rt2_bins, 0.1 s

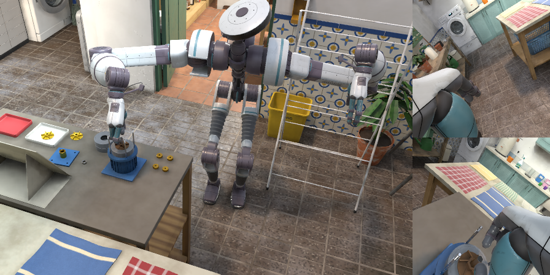R 706 -418 170, 0 0 -100, 100 7 0, 18, tips 24 31 133, 25 85 135, 9 55 93. L 416 527 258, 0 0 -100, -100 0 0, 119, tips 21 14 152, 30 -130 154, 6 -130 154. Base. Camera 1956 128 1253, -77 -11 -63, -17 98 4

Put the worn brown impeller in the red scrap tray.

0 128 128 122 128 128 128 217 128 128 128 128 128 128 128 128 128 128 128 128 128 128 128 0 128 128 128 128 128 128 128 128 128 128 128 128
